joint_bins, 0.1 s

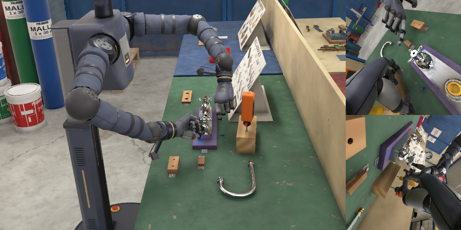R joints 55 84 -105 126 -93 -29 71, 446 -256 113, 97 1 -26, -1 100 0, 0, tips 33 78 94, 28 110 121, 5 40 64, -10 37 59, -22 37 55. L joints 85 18 -104 86 106 -40 -45, 506 -69 93, 14 -2 -99, 18 98 0, 34, tips 16 -14 113, 15 -82 116, 6 -44 75, -10 -40 66, -22 -39 59. Torso joints 765. Base. Camera 498 -1589 838, -11 89 -43, 99 10 -6

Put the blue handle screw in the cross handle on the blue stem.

128 128 128 128 128 128 128 0 128 128 128 128 128 128 128 128 128 128 128 128 128 128 128 125 127 127 125 128 129 125 75 127 135 123 127 121 121 128 128 130 128 128 130 128 129 130 127 128 128 128
